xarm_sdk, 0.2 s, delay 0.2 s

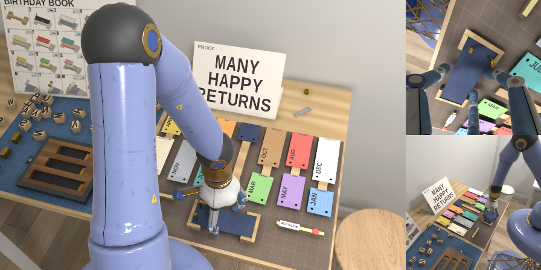R 372 -21 29, 2 -1 -100, 100 -1 2, 64, tips 0 -56 147, 27 17 148, -27 17 148. Base. Camera -57 -171 896, 58 24 -78, 30 -95 -7
arm.set_servo_cartesian([372.4, -20.9, 29.4, 178.8, 0.8, 89.1])
arm.set_gripper_position(383)
arm.move_thumb(0.0, -55.9, 146.6)
arm.move_index(27.1, 16.8, 147.5)
arm.move_middle(-27.5, 16.9, 148.4)
base.move(0.0, 0.0, 0.0)

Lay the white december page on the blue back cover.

arm.set_servo_cartesian([375.3, -21.1, 33.2, 178.8, 0.8, 89.1])
arm.set_gripper_position(377)
arm.move_thumb(0.0, -54.7, 146.8)
arm.move_index(27.6, 16.5, 147.1)
arm.move_middle(-27.8, 16.5, 147.5)
base.move(0.2, 0.0, 0.0)
